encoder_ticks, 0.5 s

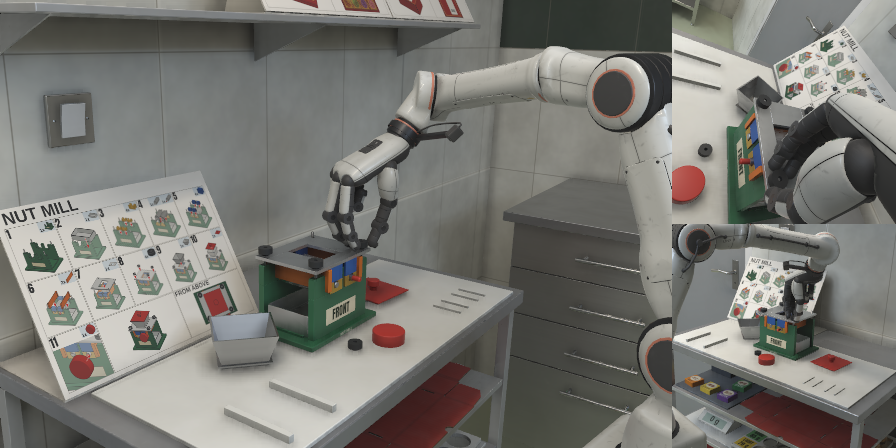R joints 10 17 84 14 90 -115, 632 44 171, 0 5 -100, 36 93 4, 20, tips 21 45 177, 34 85 178, 9 86 178, -14 57 94, -30 55 85. Torso joints 408. Base. Camera -190 907 530, 69 -67 -27, -69 -72 2
2167,2240,3004,2207,3070,742,20,21,45,177,34,85,178,9,86,178,-14,57,94,-30,55,85,408,0,0,2048

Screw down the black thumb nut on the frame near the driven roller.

2153,2138,3137,2272,2836,1008,0,26,85,161,31,67,171,8,66,169,-14,57,86,-29,57,77,408,0,0,2048
